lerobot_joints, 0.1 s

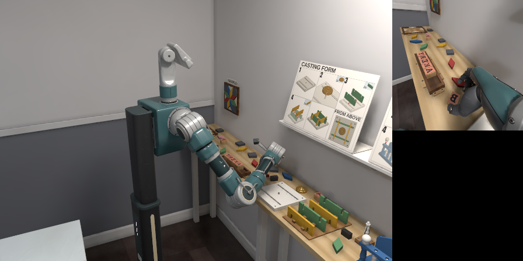R joints 20 34 -19 100 68 -70 2, 510 -98 80, -22 43 -87, 87 49 2, 39, tips 15 10 124, 15 83 125, 6 44 74, -10 40 66, -21 39 59. Torso joints 778. Base. Camera -573 -1225 882, 49 79 -36, 84 -54 -2
{"j1.pos": 19.7, "j2.pos": 33.5, "j3.pos": -18.7, "j4.pos": 100.2, "j5.pos": 68.2, "j6.pos": -70.2, "j7.pos": 1.7, "grip.pos": 41, "thumb_x.pos": 14.8, "thumb_y.pos": 9.6, "thumb_z.pos": 124.1, "index_x.pos": 14.7, "index_y.pos": 83.4, "index_z.pos": 124.8, "middle_x.pos": 6.0, "middle_y.pos": 43.8, "middle_z.pos": 73.9, "ring_x.pos": -9.9, "ring_y.pos": 39.9, "ring_z.pos": 66.1, "little_x.pos": -21.2, "little_y.pos": 38.6, "little_z.pos": 59.4, "t1.pos": 778.5, "forward.pos": 0.0, "left.pos": 0.0, "turn_left.pos": 0.0}

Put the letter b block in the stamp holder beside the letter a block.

{"j1.pos": 14.2, "j2.pos": 32.3, "j3.pos": -15.2, "j4.pos": 101.1, "j5.pos": 66.5, "j6.pos": -64.7, "j7.pos": 8.4, "grip.pos": 40, "thumb_x.pos": 14.8, "thumb_y.pos": 10.4, "thumb_z.pos": 124.0, "index_x.pos": 14.7, "index_y.pos": 82.9, "index_z.pos": 124.8, "middle_x.pos": 5.8, "middle_y.pos": 43.0, "middle_z.pos": 73.7, "ring_x.pos": -9.9, "ring_y.pos": 39.9, "ring_z.pos": 66.2, "little_x.pos": -20.6, "little_y.pos": 38.7, "little_z.pos": 58.7, "t1.pos": 778.5, "forward.pos": 0.0, "left.pos": 0.1, "turn_left.pos": 0.0}
